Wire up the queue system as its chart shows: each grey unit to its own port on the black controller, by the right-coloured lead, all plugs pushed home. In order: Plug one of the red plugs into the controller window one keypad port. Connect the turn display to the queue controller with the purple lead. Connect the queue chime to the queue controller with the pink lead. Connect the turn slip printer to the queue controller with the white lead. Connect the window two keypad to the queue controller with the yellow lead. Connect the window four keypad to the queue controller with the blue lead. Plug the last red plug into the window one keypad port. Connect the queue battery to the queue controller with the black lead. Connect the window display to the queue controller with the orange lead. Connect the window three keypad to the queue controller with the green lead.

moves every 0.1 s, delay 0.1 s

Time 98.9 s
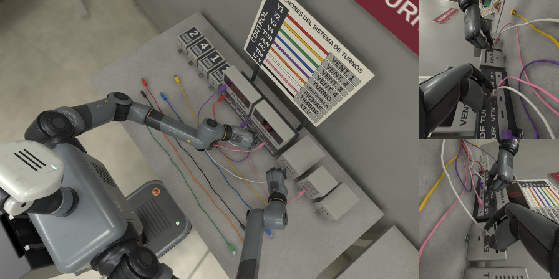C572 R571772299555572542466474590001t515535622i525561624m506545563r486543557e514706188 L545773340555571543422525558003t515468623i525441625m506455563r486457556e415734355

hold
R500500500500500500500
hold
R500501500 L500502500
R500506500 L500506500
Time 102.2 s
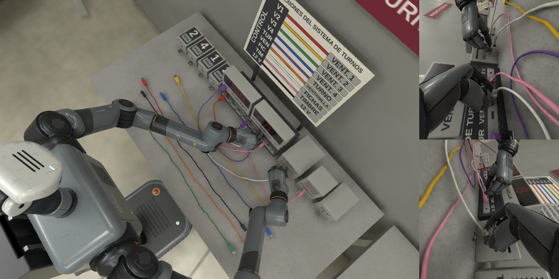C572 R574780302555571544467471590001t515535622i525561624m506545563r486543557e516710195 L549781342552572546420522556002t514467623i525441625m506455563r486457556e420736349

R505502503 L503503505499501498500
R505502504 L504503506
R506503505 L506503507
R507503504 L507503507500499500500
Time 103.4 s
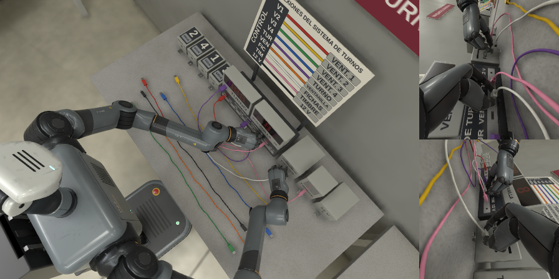C572 R574780302555571543466472590003t516534622i525562624m506545563r486543557e516710196 L549781342554571545421524556003t514468624i525441625m506455563r486457556e420737348

R501501501499499499500t500498500i500501500 L499501500500501500500t500502500i500498500
R500501501499498499500 L498502498500502500500i500498500
R499500501498498498500 L497502497501503500500t501504500i501495500m500500502r500501502
R498500501498498498500 L497501497501503500500t502503500m500501505r500502505
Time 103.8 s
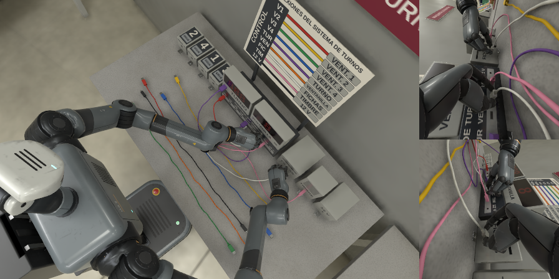C572 R574781303555571543464474590006t515532623i525563624m506545563r486543557e517710196 L549782342554571544422524558007t514471624i525439625m506455563r486457556e419737349

R498500500 Lt502502500m500502507r500503506
Ri500499500 L499500498500501500500m500501508r500502507
R499500500 L499500499m500500506r500501505
Lt501500500m500499504r500500504
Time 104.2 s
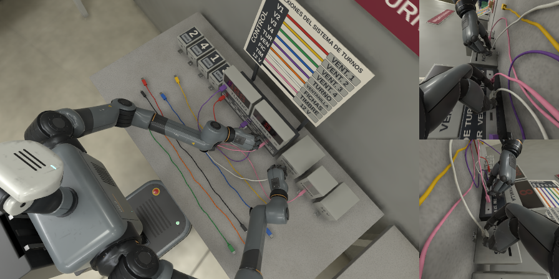C572 R574781303556571543462475589006t515531623i525563624m506545563r486543557e517709196 L548782341556571543423523560010t516473624i525436625m506457572r487460563e418736350

Li500498500
Lm500500501
Lm500500501r500500501
hold
Rt501500501i500499501m500499512r500497510 Lt500497500i500501501
R499501501500499499500t502502501i500497501 L501501500t500495500i500503500
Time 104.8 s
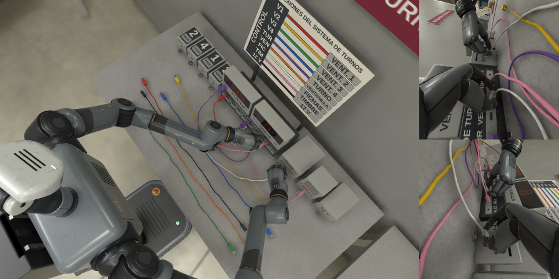C572 R574781303556571543463475589006t515531623i525562624m506545564r486543557e517709196 L548782341556571543424523560011t517473624i525435625m506456575r487460567e418736350

R498501501 Lt500495500i500504500
Rt501499500i500494499 L500501501t500501500i499506500
Rt501510497i499489496m500500499r500501500 Lt500501500
Rt502521493i498480491m500500497r500500497 Li499505500
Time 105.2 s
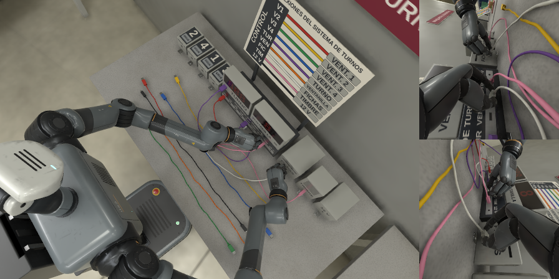C572 R573781303556571543461476589005t517530624i525560625m506544575r487540566e517709196 L548782341556571543424523560006t517471624i525440625m506456575r487460567e418736350

Rt504531487i498473486 Lt501487497i499509497m500500499r500500499
R502500500m500500497r500500497 L502501502t503475492i499518491m500500497r500500497
R504499501499501500500m500500497r500500497 L504501503500499499500t504467487i498525486
R506500503499502500500m500500497r500500497 L506501504t504469487m500500497r500500497
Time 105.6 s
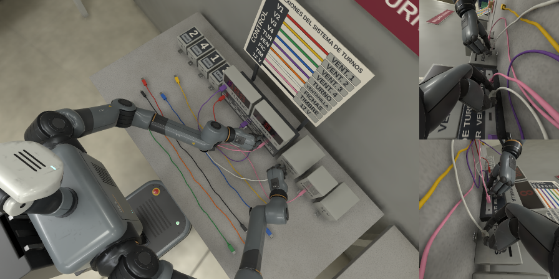C572 R574781303556571543462476589001t514533623i525558624m506544572r487540563e517709196 L548783341556571544423523560003t516469623i524443624m506456573r487460565e419736350

R508502504500502500500m500500497r500500497 L508502506500498500500i498525487m500500497r500500497
R510503505 L509503507500498500500t505470488m500500497r500500497
R512503506501501500500m500500497r500501497 L511503509m500500497r500500497
R513504507500502499500 L512504510500499500500
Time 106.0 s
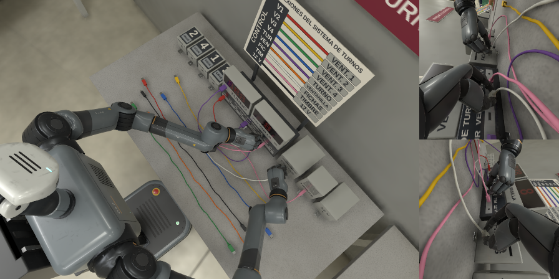C572 R574781303556571542464475590001t515533623i524558624m506544568r487540560e517710197 L549783341555571545422524558002t515469623i524443624m506456570r487460561e420737347

R512504508498502498500 L513504510501498501500i498525487m500500497r500500497
R512504508499501499500t506529489m500500497r500501498
R512504507 L512504511
R512503506 L511503511500500499500m500500497r500499499
